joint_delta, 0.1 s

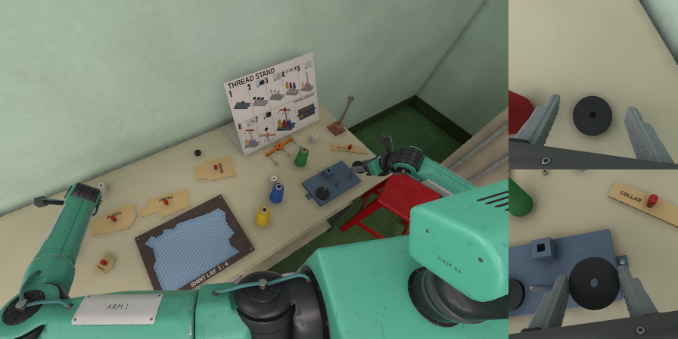R joints 29 56 -39 128 -134 75 32, 530 -249 117, 50 21 -84, 38 -92 0, 54. L joints 52 84 -75 77 -132 64 95, 472 843 68, 6 64 -77, 99 -11 -2, 73. Torso joints 651. Base. Camera 51 298 913, 54 -13 -83, -16 -99 5

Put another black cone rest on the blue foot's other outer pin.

R501486492489488499498491 L493488497485496489505500 B500500500
